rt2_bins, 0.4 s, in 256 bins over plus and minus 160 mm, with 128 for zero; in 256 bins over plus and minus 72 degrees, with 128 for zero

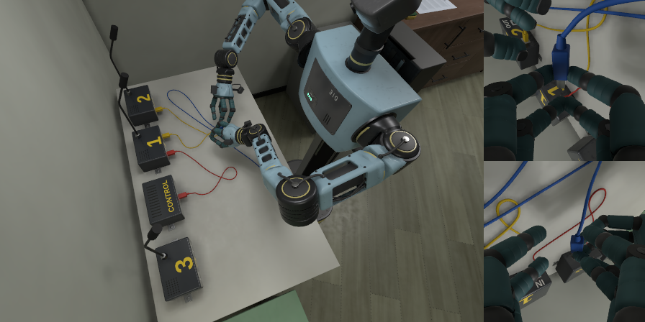R 379 -213 119, 32 61 -73, -27 79 54, 34, tips 19 -25 131, 19 25 131, -19 25 131, -19 -25 131. L 426 -152 107, 52 -64 -56, -21 54 -81, 6, tips 18 8 128, 19 -14 130, -19 -3 130, -19 5 130. Base. Camera 548 380 903, -20 -43 -88, -93 36 3

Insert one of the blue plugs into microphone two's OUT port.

0 127 129 128 128 128 128 176 128 128 128 128 128 128 128 128 128 128 128 128 128 128 128 128 128 128 255 129 128 130 128 128 127 128 128 128 128 128 128 128 128 128
